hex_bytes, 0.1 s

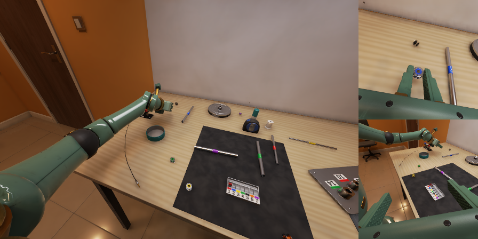R 285 255 51, -67 35 65, 63 -19 75, 110. L -60 408 687, 34 57 75, 91 1 -41, 20. Base. Camera 471, 0 59 81, 100 0 0

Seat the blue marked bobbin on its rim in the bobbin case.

8008008008008008000007D08B97997A577B87FDAD800800800
